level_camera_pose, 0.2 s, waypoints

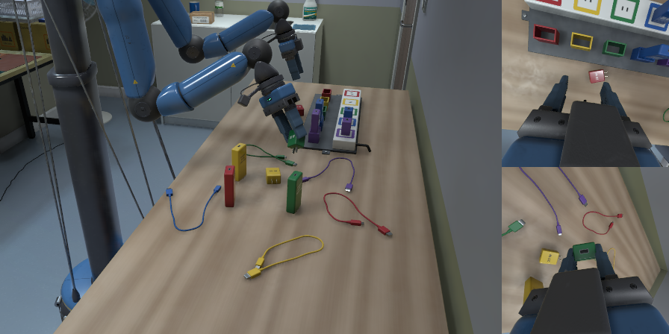R 113 482 1061, 43 82 -36, 50 -56 -67, 37. L 168 489 1610, 33 94 -8, -24 0 -97, 63. Base. Camera 1478, 0 48 88, 100 0 0
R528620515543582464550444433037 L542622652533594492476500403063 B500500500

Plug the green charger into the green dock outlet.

R535619525552579468539445427000
